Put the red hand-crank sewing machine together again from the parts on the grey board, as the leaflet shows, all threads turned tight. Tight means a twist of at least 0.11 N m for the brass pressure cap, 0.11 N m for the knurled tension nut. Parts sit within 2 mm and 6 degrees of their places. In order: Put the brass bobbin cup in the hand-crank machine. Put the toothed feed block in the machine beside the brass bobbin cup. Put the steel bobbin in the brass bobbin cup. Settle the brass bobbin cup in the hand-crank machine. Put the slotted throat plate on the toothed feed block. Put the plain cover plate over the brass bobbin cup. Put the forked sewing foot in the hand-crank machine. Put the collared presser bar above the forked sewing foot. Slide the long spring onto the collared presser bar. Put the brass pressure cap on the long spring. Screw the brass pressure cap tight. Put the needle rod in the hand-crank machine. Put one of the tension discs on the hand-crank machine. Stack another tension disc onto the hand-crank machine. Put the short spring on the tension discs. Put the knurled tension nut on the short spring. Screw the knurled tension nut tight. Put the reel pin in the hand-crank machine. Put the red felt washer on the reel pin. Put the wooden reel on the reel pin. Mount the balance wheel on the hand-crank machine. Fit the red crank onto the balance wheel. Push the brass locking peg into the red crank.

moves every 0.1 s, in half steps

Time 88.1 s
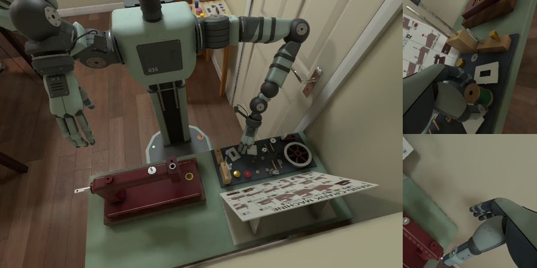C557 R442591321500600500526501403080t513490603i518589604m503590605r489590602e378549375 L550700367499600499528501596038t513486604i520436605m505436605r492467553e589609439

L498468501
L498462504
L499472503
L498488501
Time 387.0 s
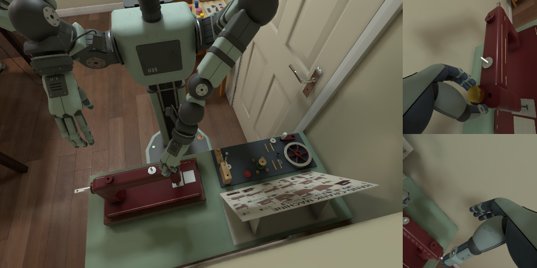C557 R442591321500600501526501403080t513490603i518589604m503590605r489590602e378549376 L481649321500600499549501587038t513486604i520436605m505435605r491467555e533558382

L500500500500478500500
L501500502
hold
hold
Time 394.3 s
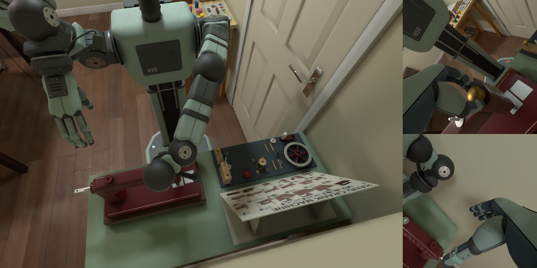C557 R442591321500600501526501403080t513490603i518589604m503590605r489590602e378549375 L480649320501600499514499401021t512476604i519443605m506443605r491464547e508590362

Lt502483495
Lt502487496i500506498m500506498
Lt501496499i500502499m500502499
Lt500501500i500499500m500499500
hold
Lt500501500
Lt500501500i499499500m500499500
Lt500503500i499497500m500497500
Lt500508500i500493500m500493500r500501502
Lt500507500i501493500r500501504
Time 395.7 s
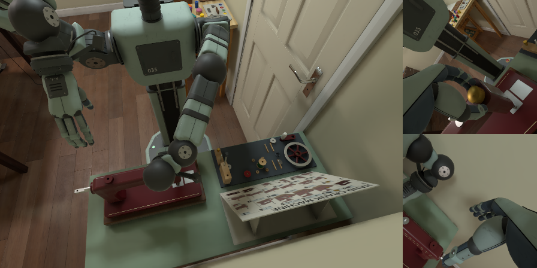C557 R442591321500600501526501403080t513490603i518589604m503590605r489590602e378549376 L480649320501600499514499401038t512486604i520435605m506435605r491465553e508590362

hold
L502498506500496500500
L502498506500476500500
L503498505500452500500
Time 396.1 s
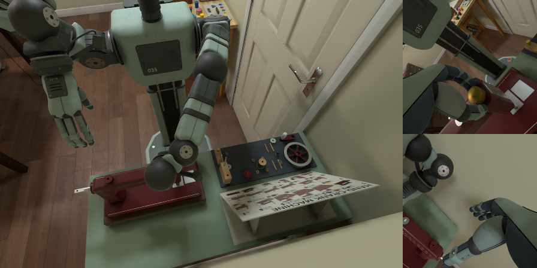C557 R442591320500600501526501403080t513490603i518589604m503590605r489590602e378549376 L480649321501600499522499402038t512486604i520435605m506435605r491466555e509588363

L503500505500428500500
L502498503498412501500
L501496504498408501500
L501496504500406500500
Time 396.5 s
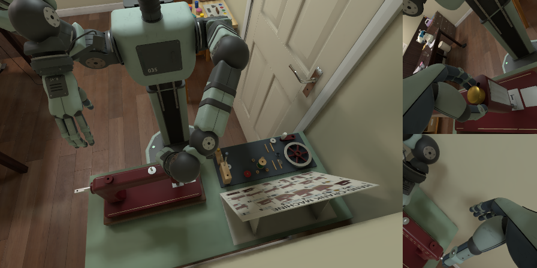C557 R442591320500600501526501403080t513490603i518589604m503590605r489590602e378549376 L481650321501600499575499434038t512486604i520435605m506435605r491466555e522578366

L501498504500404500500
L501498504498404501500
L501498502497406499500e553464537
L501498502497404499500
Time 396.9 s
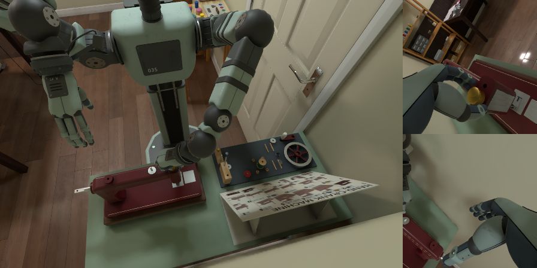C557 R442591321500600501526501403080t513490603i518589604m503590605r489590602e378549376 L480650321501600500600499502038t512486604i520435605m506435605r491466555e535568375

L501498502498406501500
L499498503498406501500
L501498502498406501500
L498498501497404499500
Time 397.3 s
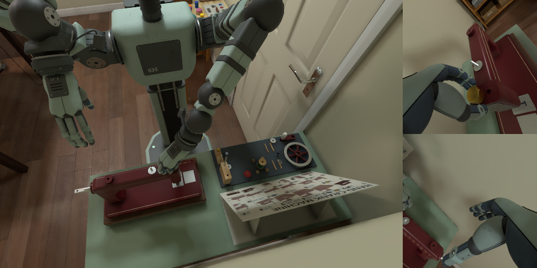C557 R442591321500600501526501403080t513490603i518589604m503590605r489590602e378549375 L481650321501600500574500567038t512486604i520435605m506435605r491466555e537561381

L498498501499404498500
L500498500500408500500
L500500500498422501500
L499500503497440499500
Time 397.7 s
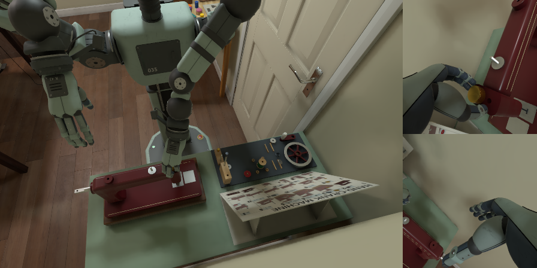C557 R442591321500600500526501403080t513490603i518589604m503590605r489590602e378549375 L480650321501600500515500599038t512486604i520435605m506435605r491466555e523555382

L501498502497466499500
L501498502500488500500
hold
L502500503
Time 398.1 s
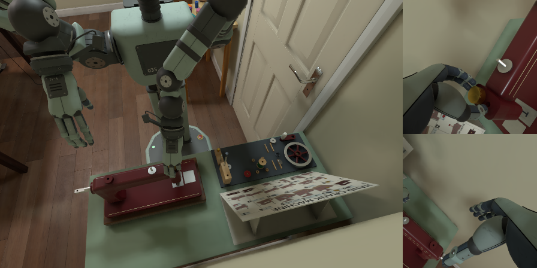C557 R442591320500600501526501403080t513490603i518589604m503590605r489590602e378549375 L480649321501600499500501600038t512486604i520435605m506435605r491466555e517555382

Lt500499500i500501500m500502500
Lt500495500i500504500m500505500
hold
Li500505500m500505500
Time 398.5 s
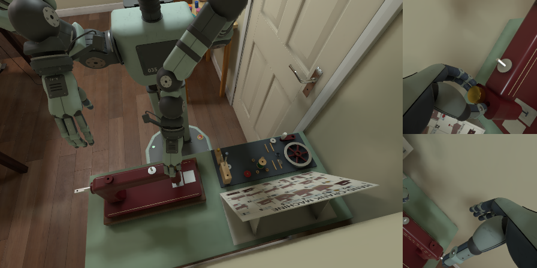C557 R442591321500600501526501403080t513490603i518589604m503590605r489590602e378549375 L480650321501600499500501600031t512483604i520438605m506439605r491466555e517555382

Lt500496500i500504500m500505500
Li500504500m500505500
Lt500496500i500504500m500505500
Lt500496500i500504500m499500500
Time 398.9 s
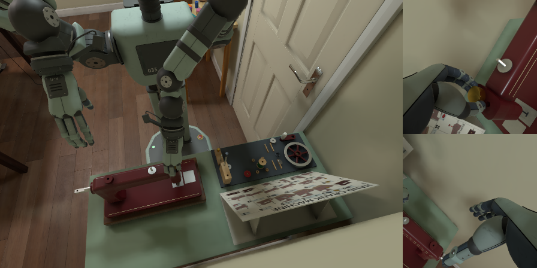C557 R442591320500600501526501403080t513490603i518589604m503590605r489590602e378549375 L480650321501600499500501600024t512479605i520443605m506443606r491466555e517555382

Lt500499500i499500500m500501499
Lt501493498i499503499m500505498r500500499
Lt501486496i499506498m500509497r500500497
Lt502482495i499509498m499510497
hold
L502498503t501483495i499509498m499510497r500500498
Lr500500498
Lr500500498
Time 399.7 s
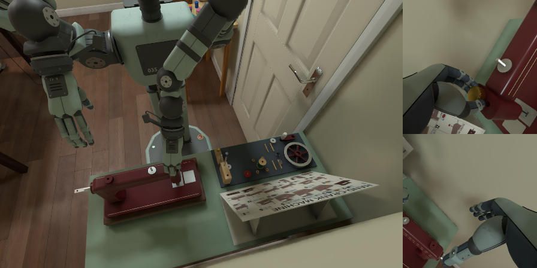C557 R442591320500600500526501403080t513490603i518589604m503590605r489590602e378549375 L480650321501600499500501600021t513477604i520444605m504444605r491466551e517555382

Lr500500498
L502498503500502500500
L502498503500512500500r500499498
L502498503500524500500
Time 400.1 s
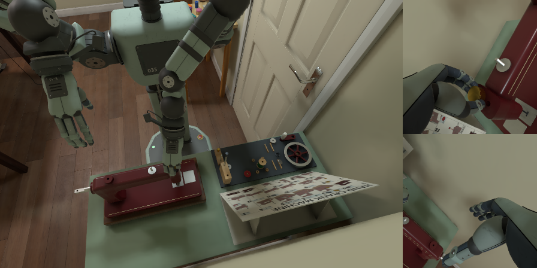C557 R442591320500600501526501403080t513490603i518589604m503590605r489590602e378549375 L480650321501600499506501600021t513477604i520444605m504444605r491465549e518555382

L502498503500534500500
L502498503500542500500t500483495r500499498e553512496
L502498503500546500500
L501498504501546502500
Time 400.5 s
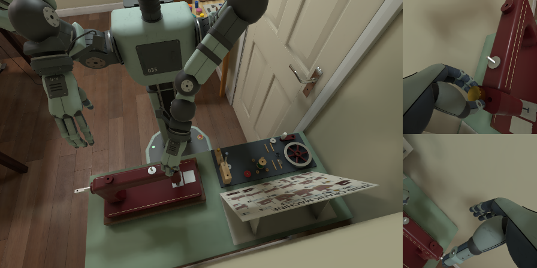C557 R442591320500600501526501403080t513490603i518589604m503590605r489590602e378549375 L480650321501600499538500593021t513477604i520444605m504444605r491464547e528556382

L501498504500546500500
L501498504498546501500
L502498503500546500500
L502498503500546500500
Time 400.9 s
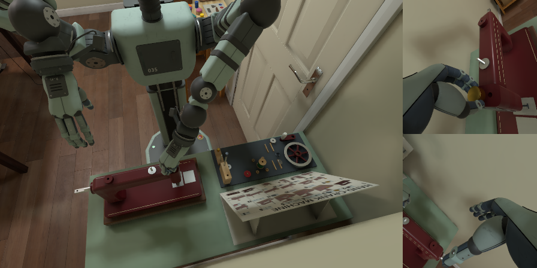C557 R442591320500600501526501403080t513490603i518589604m503590605r489590602e378549375 L481650321501600499568500574020t512477604i520444605m504444606r491464547e536559381

L501498504500546500500
L501498504500546500500
L502498503500546500500
L502498503500544500500
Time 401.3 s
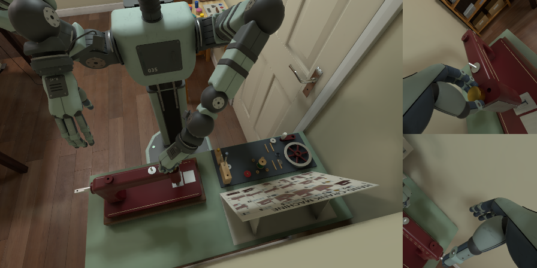C557 R442591320500600501526501403080t513490603i518589604m503590605r489590602e378549376 L481650321501600498589500546020t512477604i520444605m504444606r491464547e539563380

L501498504500544500500
L501498504500546500500
L501498504500546500500
L501498504500544500500
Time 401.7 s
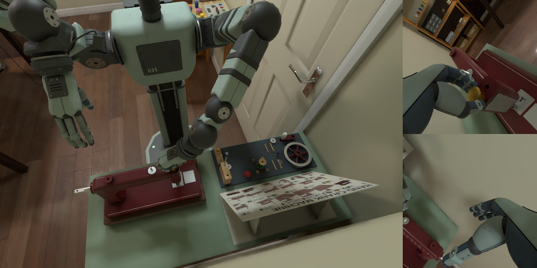C557 R442591320500600501526501403080t513490603i518589604m503590605r489590602e378549376 L481650321500600498599500513021t513477604i520444605m504444606r491464547e537566377

L501498504500546500500
L501498504500546500500
L501498504500546500500
L501498504500546500500t498483494m501508496
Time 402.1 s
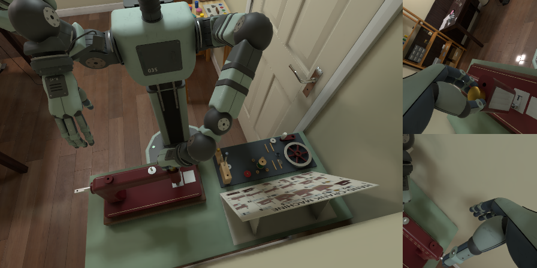C557 R442591320500600501526501403080t513490603i518589604m503590605r489590602e378549376 L481650321500600498597500478020t515477604i520444605m504445605r491464547e533570373

L501498504500546500500
L502498503500544500500
L501498504500532500500t495484495m501508497
L502498506500522500500
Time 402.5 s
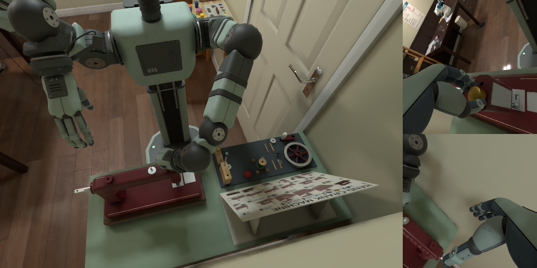C557 R442591320500600501526501403080t513490603i518589604m503590605r489590602e378549376 L480650321500600498587500452020t515477604i520444605m504445605r491464547e528574369

L503498505500518500500
L502498503500498500500
Lt493483494
hold
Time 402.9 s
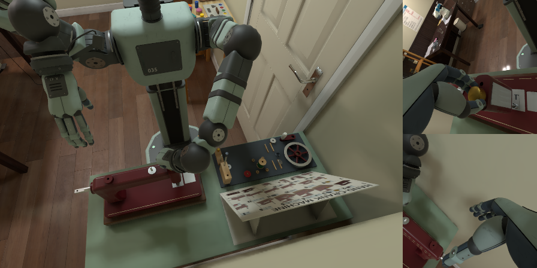C557 R442591321500600500526500403080t513490603i518589604m503590605r489590602e378549376 L480650321499600498587500451020t514477604i520444605m505445605r491464547e527575369

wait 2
Lt496487496i499507498m500506498
Lt498495499i499503499m500502499
Lt501500500i500499500m500499500
Lt500501500
Li500499500m500499500
Lt499501500i500499500m500499500
Lt499502500i500497500m500497500
Lt499506500i500494500m500493500r500501502
